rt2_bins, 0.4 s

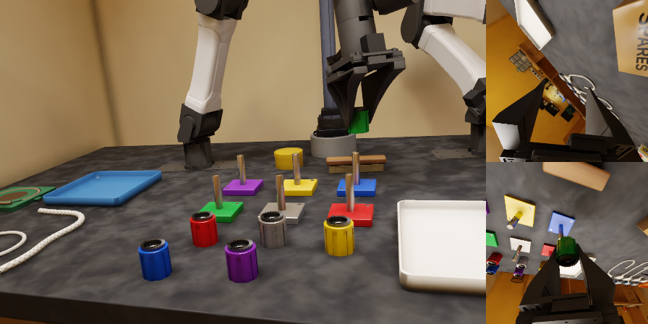R 244 44 118, 24 11 -96, -44 90 -1, 34. L 282 304 102, 83 -8 -55, -30 76 -57, 75. Camera 986 14 248, -94 -22 -25, -20 98 -10

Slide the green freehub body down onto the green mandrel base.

0 175 74 136 129 128 126 146 128 128 128 128 128 128 0
